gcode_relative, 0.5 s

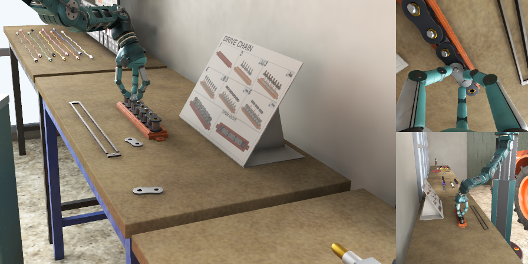R 530 -270 70, 0 0 -100, 56 83 0, 35, tips 0 -32 151, 9 5 152, -30 17 152. Base. Camera -1065 -529 551, 94 2 -35, 4 -100 4

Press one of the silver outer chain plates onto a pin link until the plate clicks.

G91 G1 X0.1 Y0.1 Z-5.6 A0.0 B0.0 C0.0 S20.2
